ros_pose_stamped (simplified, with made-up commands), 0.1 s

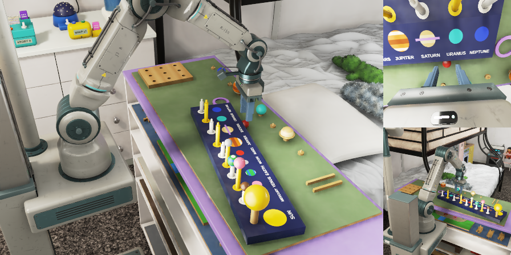R 570 -54 61, 0 1 -100, 20 98 0, 42. Base. Camera -49 -999 754, 34 76 -56, 91 -42 -1
pose: {position: {x: 0.5699, y: -0.0536, z: 0.0615}, orientation: {x: -0.100, y: -0.995, z: -0.003, w: 0.002}}
gripper: {position: 0.0419}
base: {forward: 0.0000, left: 0.0000, turn_left: 0.000}

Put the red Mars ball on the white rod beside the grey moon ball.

pose: {position: {x: 0.5695, y: -0.0537, z: 0.0596}, orientation: {x: -0.101, y: -0.995, z: -0.003, w: 0.002}}
